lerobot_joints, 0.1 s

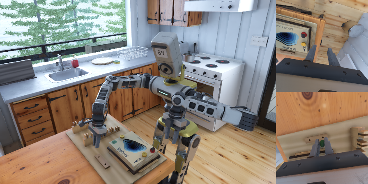R joints 103 7 -106 58 -81 77 -130, 589 -35 112, 21 0 -98, 0 -100 0, 17. L joints 122 73 -97 134 -77 95 -118, 328 258 187, 21 0 -98, 0 100 0, 38. Torso joints 443. Base. Camera 927 770 802, -56 -71 -42, -77 63 -3
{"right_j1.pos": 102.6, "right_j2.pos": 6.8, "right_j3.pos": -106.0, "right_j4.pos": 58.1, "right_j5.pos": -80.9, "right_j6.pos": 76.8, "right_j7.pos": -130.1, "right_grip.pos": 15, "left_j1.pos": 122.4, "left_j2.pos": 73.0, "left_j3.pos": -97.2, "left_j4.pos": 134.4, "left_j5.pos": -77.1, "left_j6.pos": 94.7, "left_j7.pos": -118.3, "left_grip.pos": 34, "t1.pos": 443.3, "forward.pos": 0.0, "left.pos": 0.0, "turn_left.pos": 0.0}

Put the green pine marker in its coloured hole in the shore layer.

{"right_j1.pos": 103.9, "right_j2.pos": 9.7, "right_j3.pos": -106.2, "right_j4.pos": 65.6, "right_j5.pos": -81.5, "right_j6.pos": 76.3, "right_j7.pos": -125.6, "right_grip.pos": 0, "left_j1.pos": 122.4, "left_j2.pos": 73.0, "left_j3.pos": -97.1, "left_j4.pos": 134.5, "left_j5.pos": -77.1, "left_j6.pos": 94.7, "left_j7.pos": -118.2, "left_grip.pos": 34, "t1.pos": 443.3, "forward.pos": 0.1, "left.pos": 0.0, "turn_left.pos": 0.0}
